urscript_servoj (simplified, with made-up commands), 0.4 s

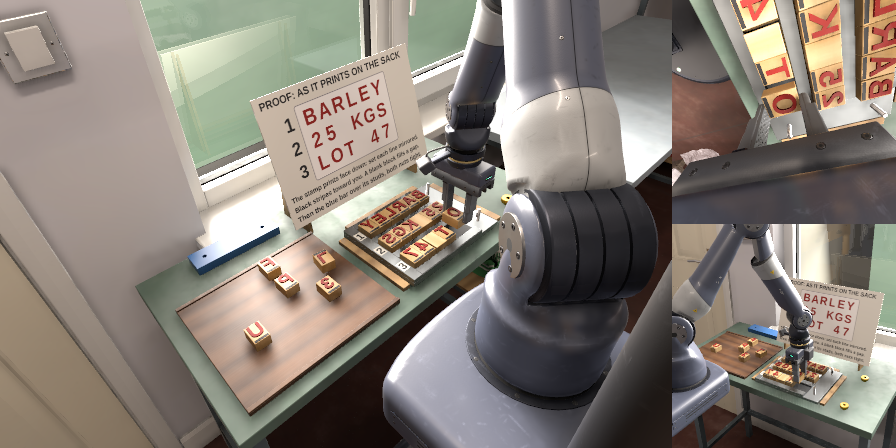R joints 39 46 105 0 29 -129, 357 -239 68, 1 0 -100, 100 1 1, 39. Torso joints 507. Base. Camera -56 364 621, 63 -46 -63, -64 -77 -8
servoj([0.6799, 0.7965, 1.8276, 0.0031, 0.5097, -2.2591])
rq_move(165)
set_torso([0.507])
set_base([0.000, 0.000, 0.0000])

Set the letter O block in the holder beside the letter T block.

servoj([0.6793, 0.8727, 1.8177, 0.0037, 0.4445, -2.2590])
rq_move(188)
